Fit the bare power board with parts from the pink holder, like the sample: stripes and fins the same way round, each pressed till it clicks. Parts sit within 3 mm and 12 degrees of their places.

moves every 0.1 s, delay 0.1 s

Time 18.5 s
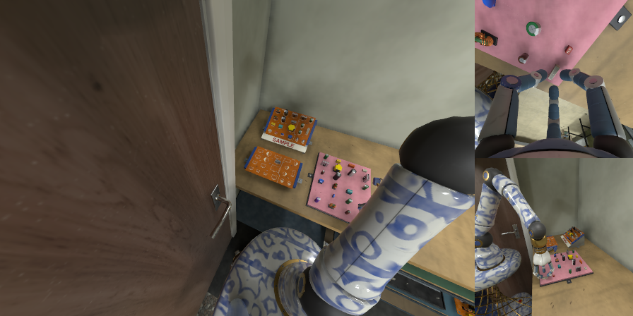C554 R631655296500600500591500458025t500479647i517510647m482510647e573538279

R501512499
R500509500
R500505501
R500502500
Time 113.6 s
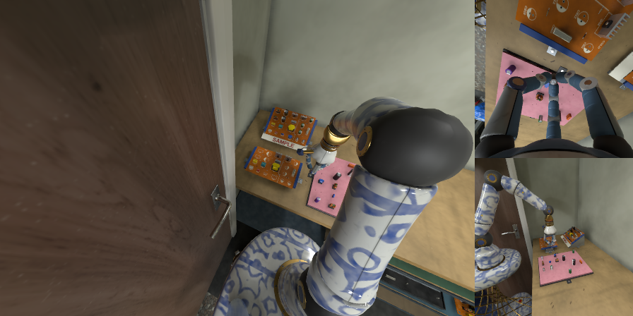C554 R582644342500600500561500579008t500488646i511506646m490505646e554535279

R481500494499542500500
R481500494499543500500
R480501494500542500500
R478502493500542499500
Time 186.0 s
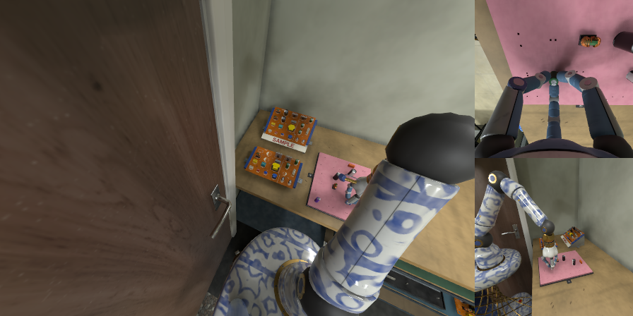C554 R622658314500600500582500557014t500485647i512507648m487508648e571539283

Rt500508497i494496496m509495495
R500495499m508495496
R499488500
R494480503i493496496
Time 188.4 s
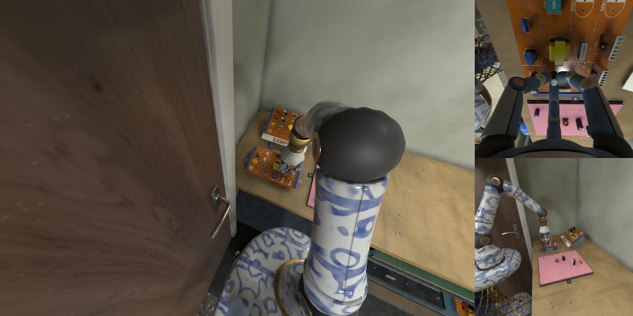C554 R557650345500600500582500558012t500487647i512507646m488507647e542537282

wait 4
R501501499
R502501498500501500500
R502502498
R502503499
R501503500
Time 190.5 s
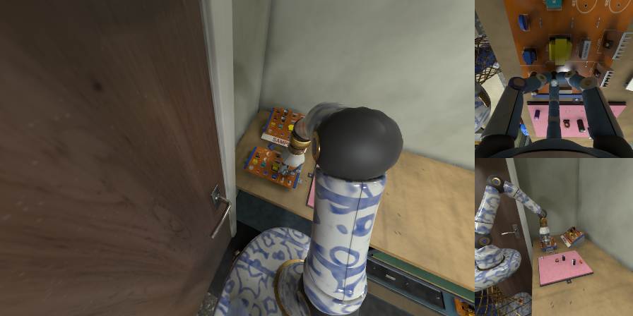C554 R558652345500600500582500557009t500488646i511506645m489507646e542537283

R500508500
R501508500
hold
R501508500
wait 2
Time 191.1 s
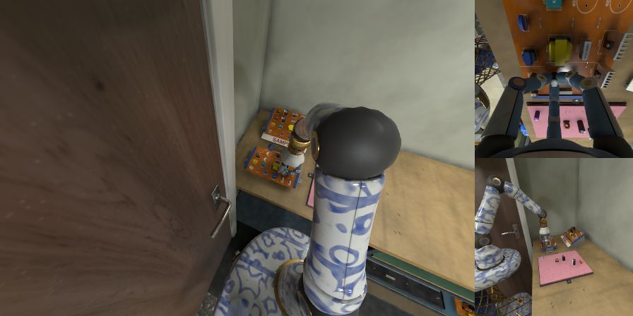C554 R558652345500600501582500557009t500489646i511506645m489507646e542538284

R501504500t500516491i480488487m521488486
R501500500t500500501i499500500m501500500
Rt500499500i501500500m499500500
Rt500499500i501501500m499501500
Rt500499499m499501500
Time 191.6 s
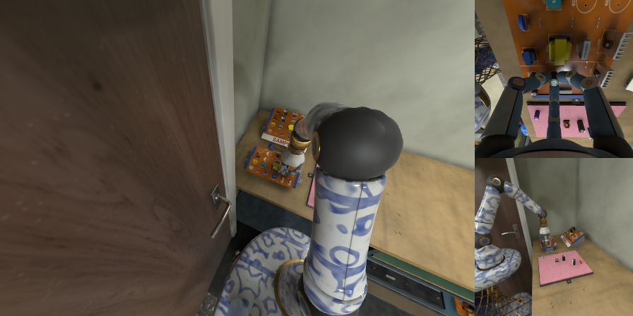C554 R558652345500600500582500557013t500486647i513507646m488508647e542537283

Rt500498499i501501499m498501499
R500500500t500497499i502502499m497502499
hold
R500499500m499501500
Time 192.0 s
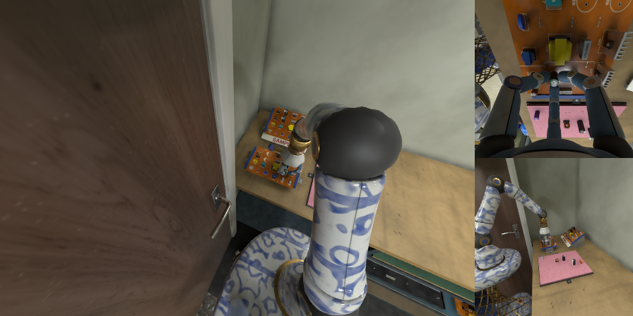C554 R558652345500600500582500557018t500483646i514508645m486509646e542537283

R500495500i501500501m499500501
R501489499t500499501i501500501
R505480498500503500500
R512475497500509500500t500499501
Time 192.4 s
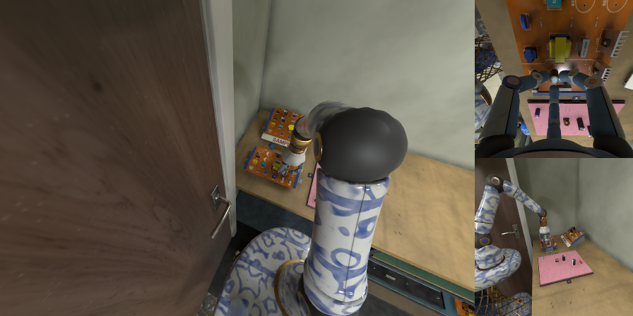C554 R558649344500600500582500557021t500482646i516509646m484510646e542537282

R526478493500519500500
R540486489499528500500
R547493487499535500500i501500501m499500500
R548498487499539499500
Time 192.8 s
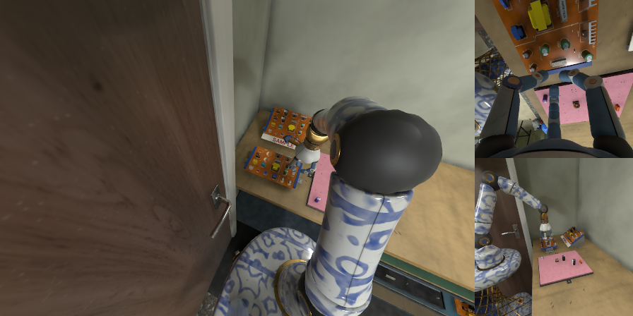C554 R571641341500600500596500529021t500481647i516509646m484510646e546534277

R547500487500540499500
R546500488500541499500
R547501487499541500500
R547502487499540500500e507509516
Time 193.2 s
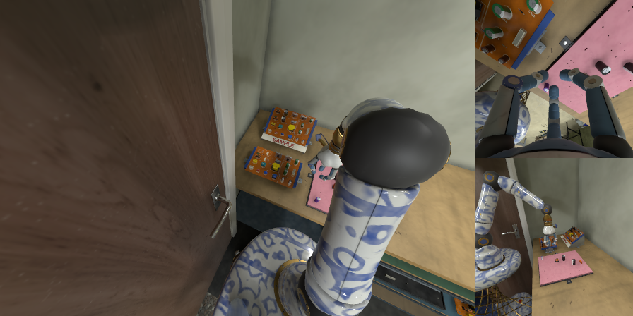C554 R591641336500600500596500471022t500481647i517509647m483510647e549535279

R546507488500538499500
R542514489500535499500
R531522492500527499500
R519525495500519499500
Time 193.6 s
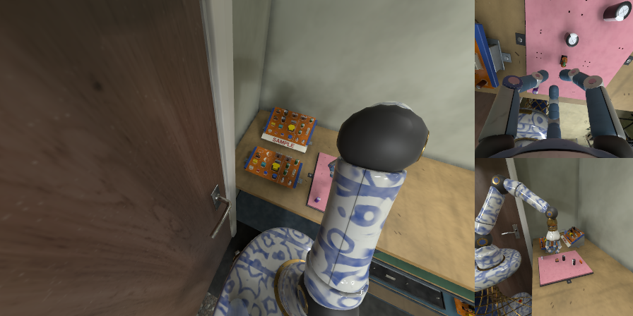C554 R610645331500600500567500426022t500481647i517509647m483510647e554539287

R508520497500510499500
R502513499
R500506500500500500500
hold
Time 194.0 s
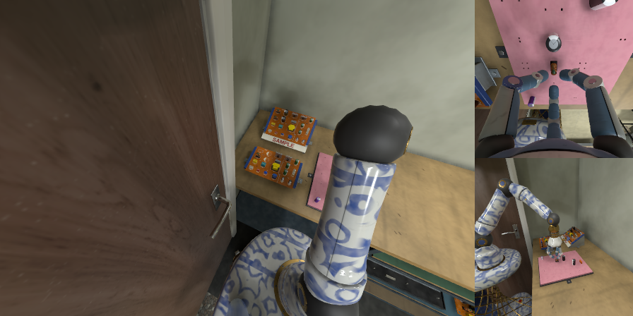C554 R613653330500600500557500418022t500481647i517509647m483510647e556544293

hold
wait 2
R500505501
R500510501
R500513501
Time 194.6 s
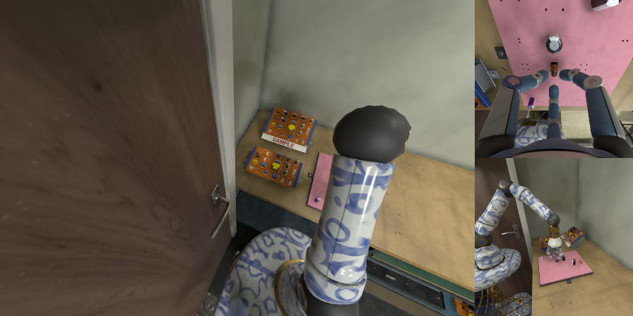C554 R613654331500600500558500418022t500481647i517509647m483510647e557544293

R500513500
R500510499
R500505499
R500501500
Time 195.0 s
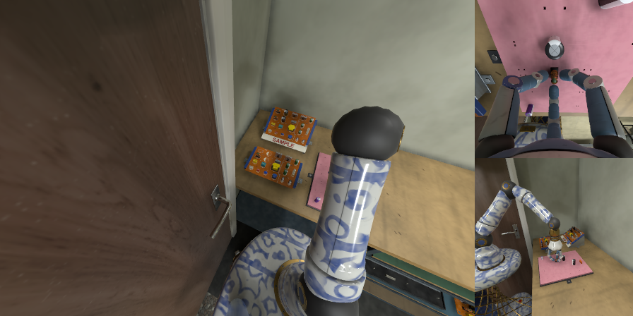C554 R613659330500600500558500418022t500481647i517509647m483510647e558546296

hold
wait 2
Rt500506500i495497500m504498500
hold
Rt500506500i494497500m504498500
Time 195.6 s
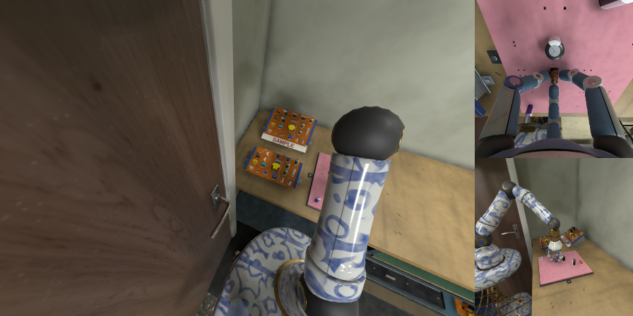C554 R613659331500600500558500418018t500484647i515508647m485509647e558547296

Rt500506500i494497499m504497500
Rt500500499i499499499m504497500
Rt500503498i495497497m503498498
Rt500506496i491495495m507496496
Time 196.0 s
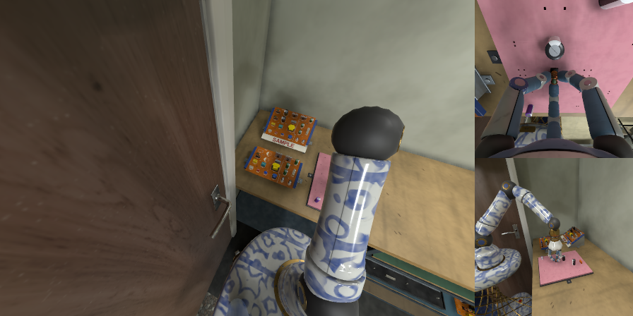C554 R613659331500600500558500418013t500486647i513507647m488507647e558546296

Rt500508497m506497496
R500497500t500507497i492495496
R500491500
R498481501500498500500i492494496
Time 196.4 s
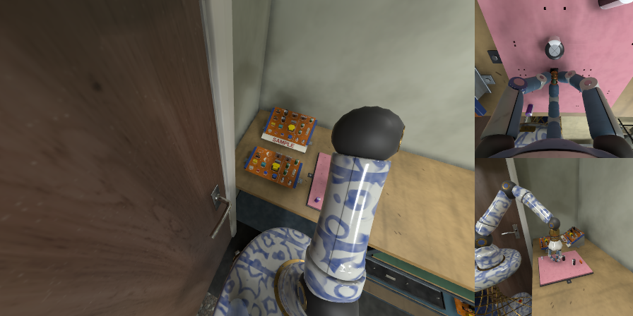C554 R613658331500600500558500418011t500488647i512507647m488507646e558546296

R493470504500495500500
R481465512500488500500
R465468521500480500500
R451476529500473500500t500507497i491493495m507496496
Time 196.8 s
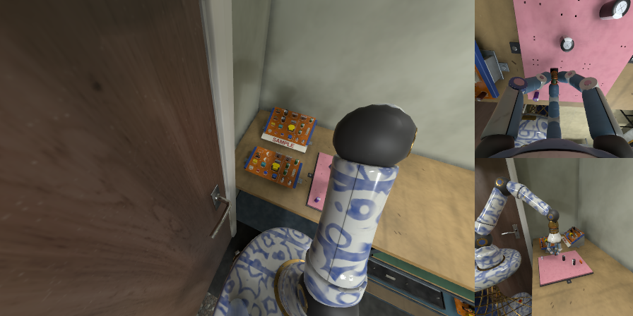C554 R607646334500600500567500426011t500488647i512507647m488507646e554542290

R445485533501469500500t500508496i490492494m508496495
R443492535501466500500m509495495
R442496535501464501500
R442499535500463501500m508496496
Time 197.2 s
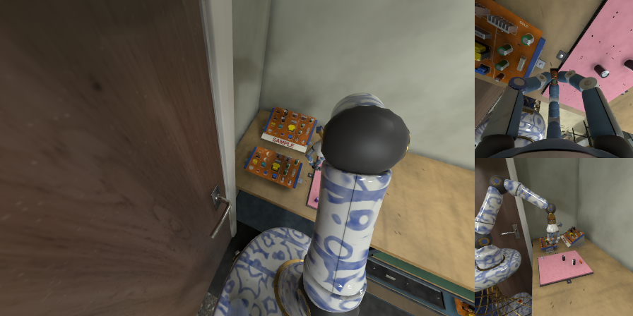C554 R584640348501600501593500464010t500488647i512507647m489507646e547539286

R442500535501463500500
R442500535501464500500e483511512
R442501535501465501500e483514515
R443504535501467501500
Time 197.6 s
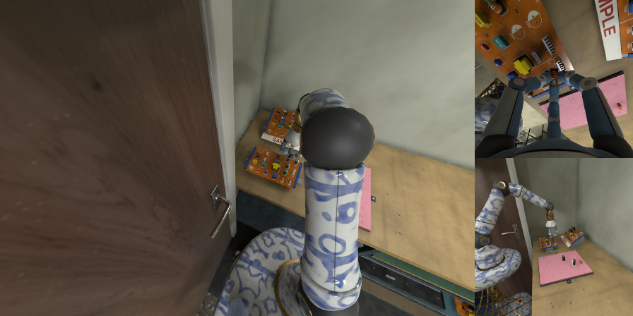C554 R559640362500600501599499516010t500488647i512507647m489507646e540542289

R444507535501470500500
R452511530501477500500
R463518523501484501500
R479519514501491501500
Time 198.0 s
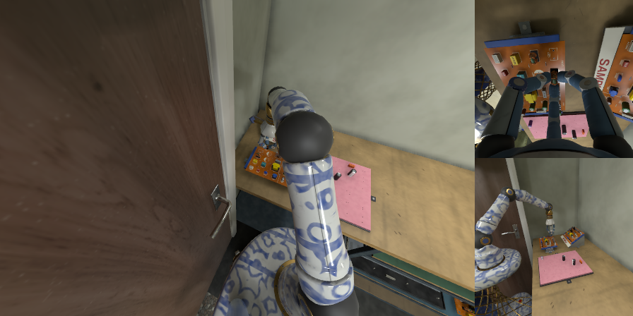C554 R535645376500600501584499555010t500488646i512507647m489507646e532552299

R493515505
R501509500t500507497i491492495m506496497
R503505499501500500500t500506497i492493495m504497498
R502503500
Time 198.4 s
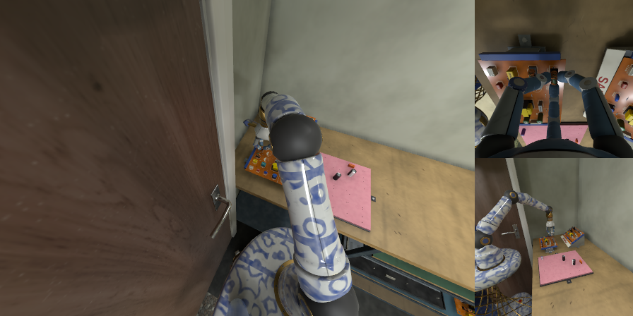C554 R533650377500600502582499557010t500488647i512507647m488507646e532555301

hold
Ri493493496
hold
hold
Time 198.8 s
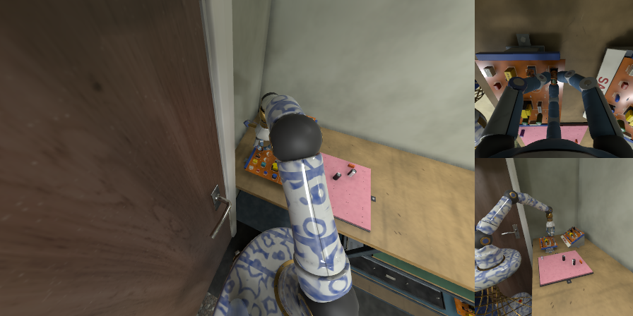C554 R534650377500600502582499557011t500487647i512506647m488507646e532555301

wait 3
R499500499t500507497i492493495m506497498
R499500498500501501500i491493495
R499500498m506497497
R500501499m506496497
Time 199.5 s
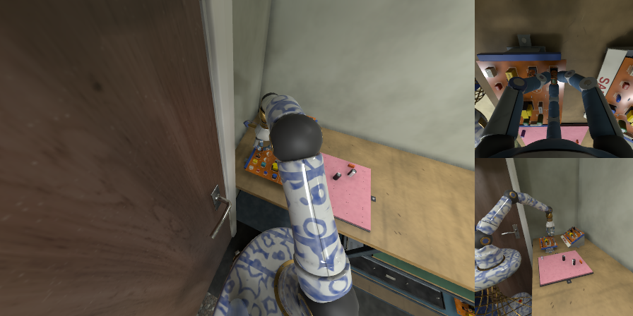C554 R533650377499600502582499557011t500487647i512506647m488507646e532555301

R500502499
R501503499
R501503500
hold
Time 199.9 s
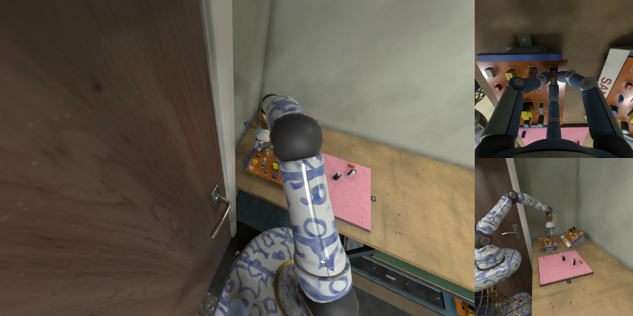C554 R533651377499600502582499557010t500487647i512506647m488507646e532554301

R500502500t500508496i490492494m507496496
Rt500509496
hold
hold
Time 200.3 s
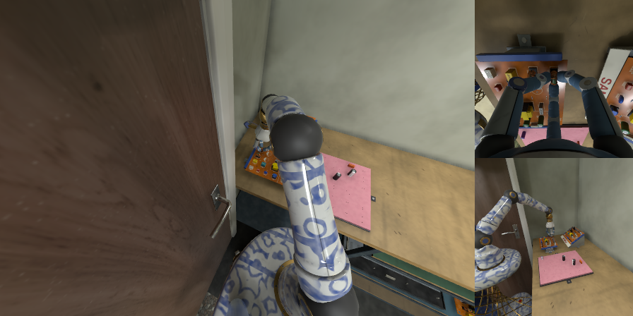C554 R533652377499600503582499557010t500488647i512506647m489506646e532555301

R501500500
R501498501
R501498501500499499500
R501499501
R501501500500500500500
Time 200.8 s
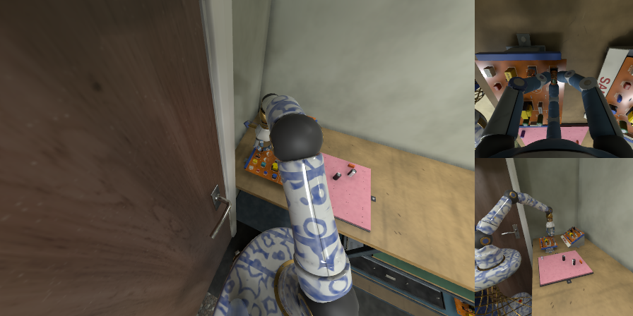C554 R534651377500600502582499557010t500488647i512506647m489506646e532555301

R501503500
R500503500
R500503500
R500503500
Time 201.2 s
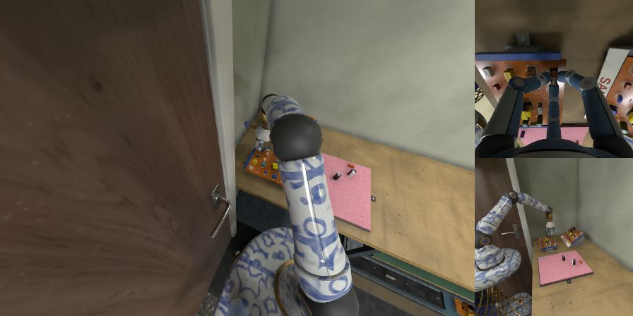C554 R534652377499600503582499557010t500488647i512506647m489507646e532555301

hold
hold
R499500500
R499498500
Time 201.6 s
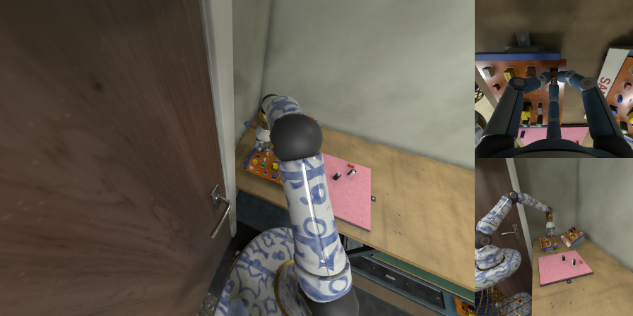C554 R534652377499600503582499557010t500488647i512506647m489506646e532555301

R499498500
R499498500
hold
R500499500
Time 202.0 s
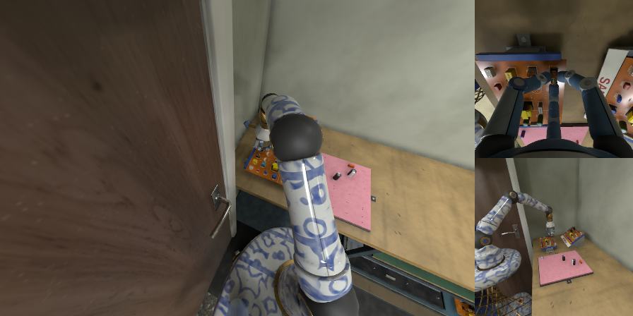C554 R533651377499600502582499557010t500488647i512506647m489507646e532555301

hold
hold
hold
Ri490491494m506496497
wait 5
R500502499500501500500
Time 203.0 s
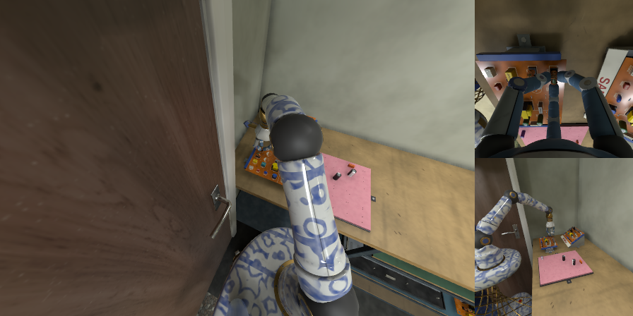C554 R533651377499600502582499557010t500488647i512506647m488507646e532555301

R501503499
R501503499
R500502500
hold
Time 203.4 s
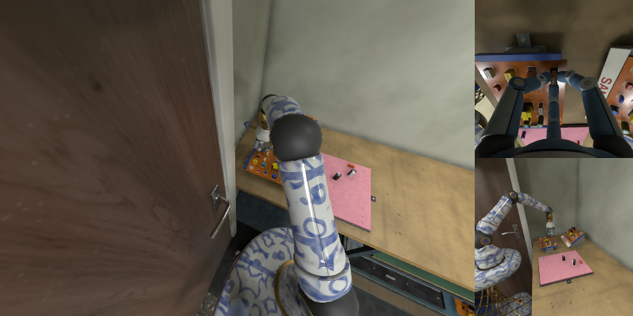C554 R534652377499600502583499556010t500488647i512506647m488507646e532555301

hold
R500500500
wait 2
R500501500t501516491i482486487m515491491
R500502500t501525484i472480476m526485480
R500504500t501529480i467478469m531482474
R500506500t501528481
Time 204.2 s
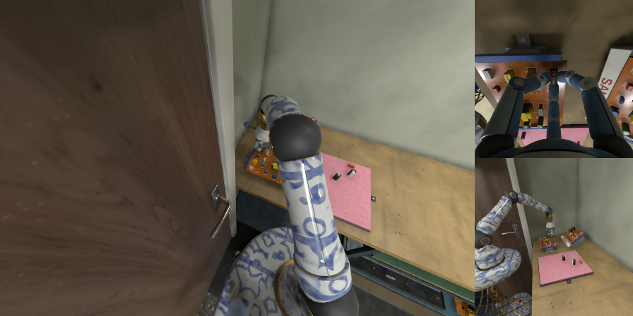C554 R533652377499600502583499556008t500488646i511506647m490506645e532555301

R500508500t501528481i467478470m529483476
R500508500t501528481
hold
Rt500527482i466481471m530482474
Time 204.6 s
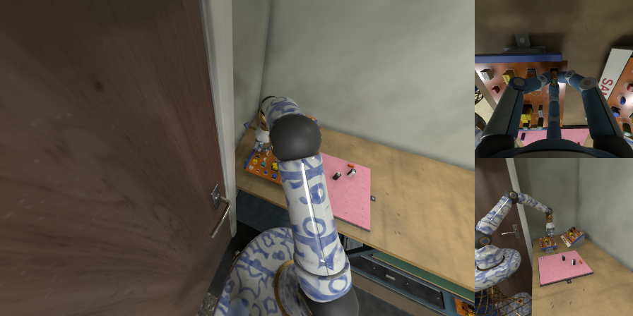C554 R534653377499600503583499556007t500489645i511507646m491506645e532555302

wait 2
R500504501t500514492i481489488m517490489
R500501501t500499500i500499500m501500500
Ri501500500m499500500
Rt500499500i501500500m499501500
Rt500499500i501501500m499501500
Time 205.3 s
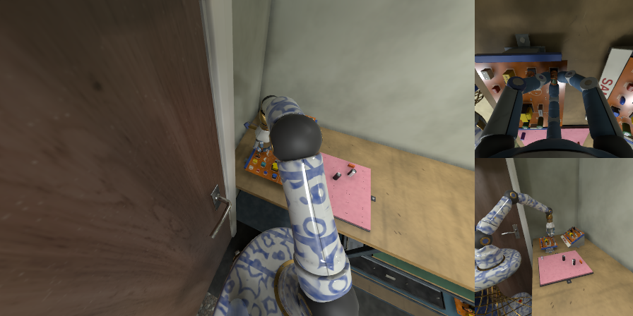C554 R534653377499600503583499556011t500487646i512507647m489507645e532555301

Rt500498500i502501500m498501500
R500500500t500497499i504502499m497502499
R500498500t500497499
R500491500i502501500m499501500
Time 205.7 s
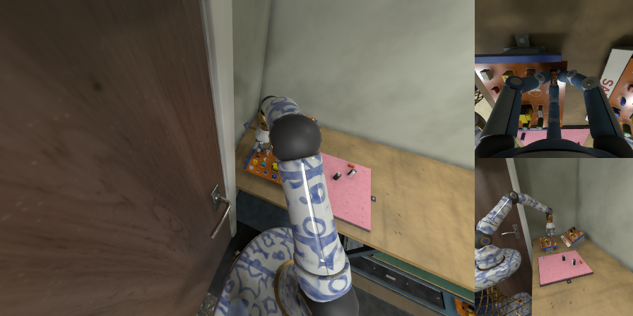C554 R534653377499600502583499556017t500484646i514509646m487508645e532555301

R500485500t500498500m499500501
R500484500t500498501i501500501m498500502
R500487499m498501501
R500493500
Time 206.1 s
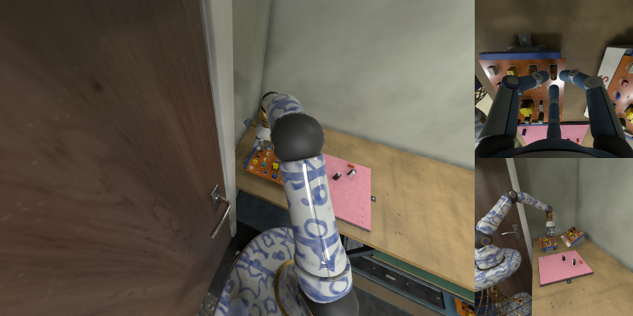C554 R534648377499600503583499556020t500482645i516510646m485509646e532554300

hold
hold
hold
hold
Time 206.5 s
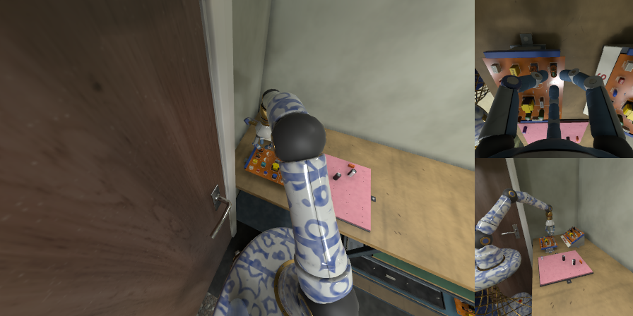C554 R533647377499600502583499556023t500481646i517510647m484510646e532553299

R505498498t500497501i503502500m497501501
R512495495
R523494490t500497500
R535495485m499501500
R547497480
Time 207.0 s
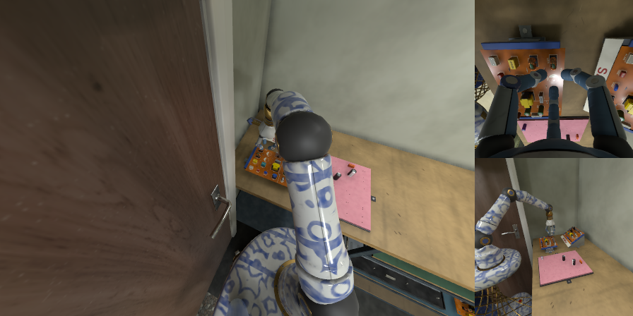C554 R539645375499600503583499556028t500478647i519511647m481511647e534551298

R556498477499499500500
R561498475e522489491
R562499474
R562500474
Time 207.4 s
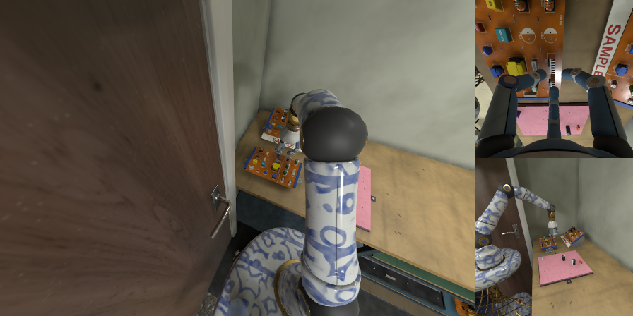C554 R561644366499600502582499557029t500478646i520511647m481511647e543545294

R562500474499500499500
R563500474
R562500475499500500500
R561502475
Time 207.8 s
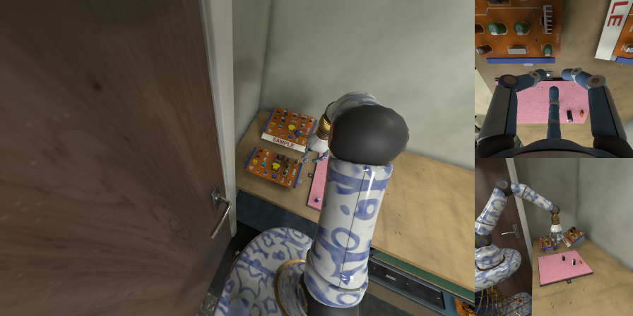C554 R591644354500600501582499557029t500478646i520511647m481511647e557542290

R559505476
R550508479499499499500
R539510484
R524510491
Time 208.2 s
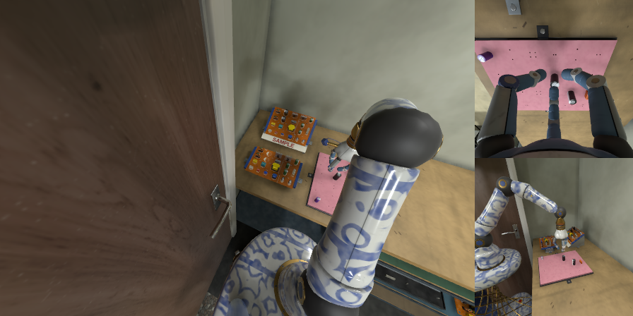C554 R612646346499600501582500558029t500478646i520511647m481511647e565543291

R512509495
R504505498
hold
hold
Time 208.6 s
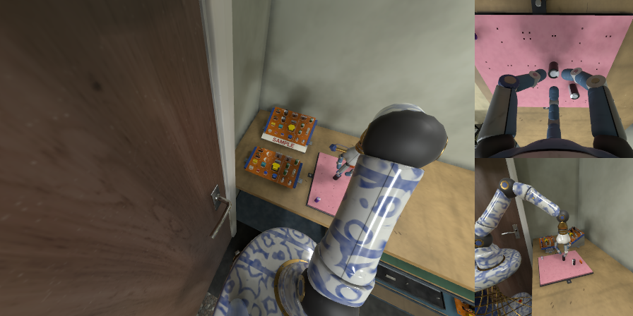C554 R619650343500600500582500558029t500478646i520511647m481511647e569545292

hold
hold
R499506500
R499511500
R499514500
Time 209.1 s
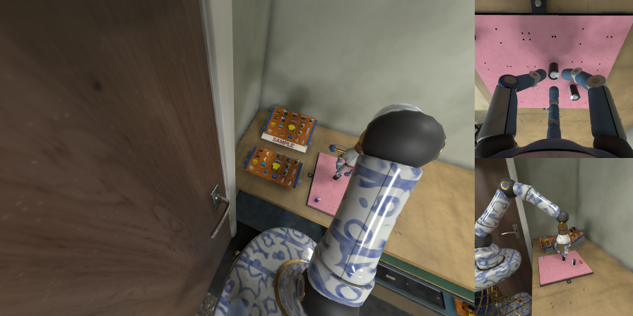C554 R618651343500600500582500558029t500478646i520511647m481511647e569546292

R500514501
R500510500
R500506500
hold
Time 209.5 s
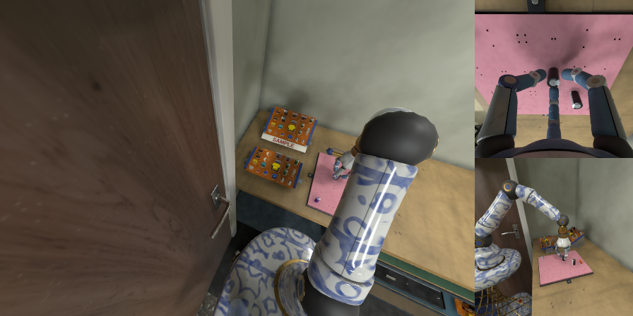C554 R618656343500600500582500558029t500478646i520511647m481511647e570548294

hold
hold
Rt500505500i495497500m505497500
hold
Rt500505500i495497500
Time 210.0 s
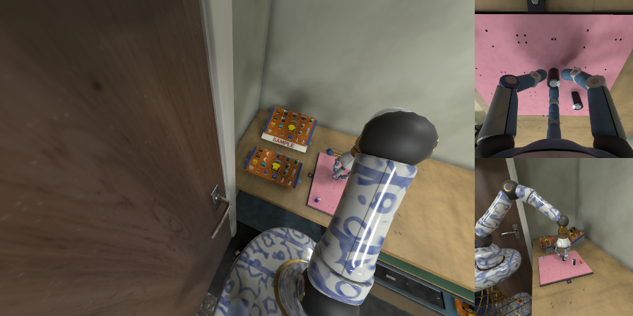C554 R618657343500600500582500558025t500480646i518510647m483510647e570548295

Rt500505500i495497500m505497500
Rt500499500i495497500m501499500
Rt500503499i496497498m505497498
Rt500506497i492495495m509495495
Rt500509496i491495494m511494494
